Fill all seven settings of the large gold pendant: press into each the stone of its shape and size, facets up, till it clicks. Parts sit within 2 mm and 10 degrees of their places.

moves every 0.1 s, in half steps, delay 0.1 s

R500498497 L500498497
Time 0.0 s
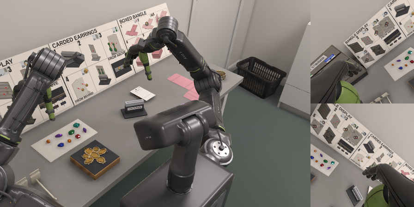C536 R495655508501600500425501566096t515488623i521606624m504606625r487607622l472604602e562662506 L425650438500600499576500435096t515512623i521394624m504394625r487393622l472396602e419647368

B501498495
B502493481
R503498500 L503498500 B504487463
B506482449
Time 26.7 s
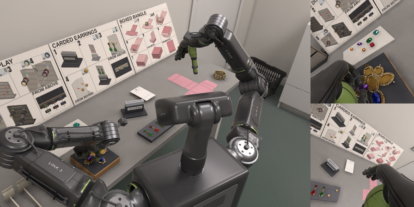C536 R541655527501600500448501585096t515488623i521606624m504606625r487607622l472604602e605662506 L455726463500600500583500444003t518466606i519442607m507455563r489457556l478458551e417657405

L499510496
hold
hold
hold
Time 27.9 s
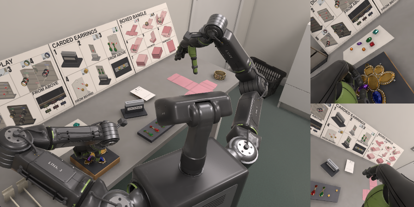C536 R541655527501600500448501585096t515488623i521606624m504606625r487607622l472604602e605662506 L455726463500600500582500443003t518466606i519442608m507455563r489457556l478458551e417656404

L504502499500516500500
L504502501
L501502503500490500500
L499502502500480500500
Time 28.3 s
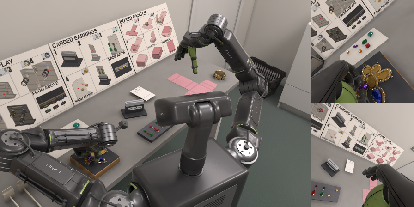C536 R541655527501600500448501585096t515488623i521606624m504606625r487607622l472604602e605662506 L455726463500600500577500437003t518466606i519442608m507455563r489457556l478458551e416657402

L497502503500486500500
L496504501
L499504497500502500500
L500506494500506500500
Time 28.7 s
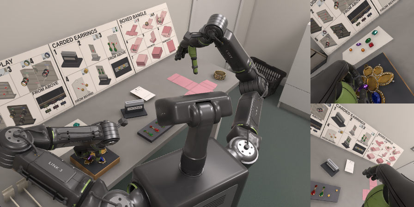C536 R541655527501600500448501585096t515488623i521606624m504606625r487607622l472604602e605662506 L455726463500600500582500443003t518466606i519442608m507455563r489457556l478458551e417657405

L500508494
L499510496
hold
L499510496
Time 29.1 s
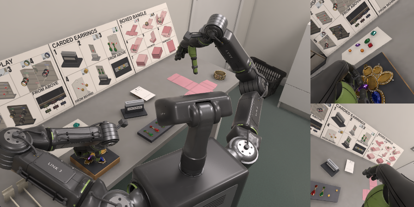C536 R541655527501600500448501585096t515488623i521606624m504606625r487607622l472604602e605662506 L455726463500600500581500441003t518466606i519442607m507455563r489457556l478458551e416657404

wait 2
L499502496
L499494496
L494492492500502500500
L490492486
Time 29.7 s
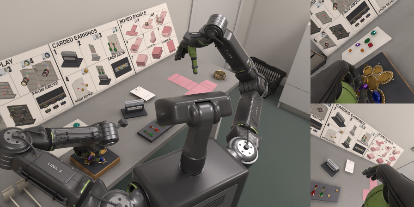C536 R541655527501600500448501585096t515488623i521606624m504606625r487607622l472604602e605662506 L455726463500600500581500441003t518466606i519442608m507455563r489457556l478458551e416657404

L492494487
hold
hold
hold
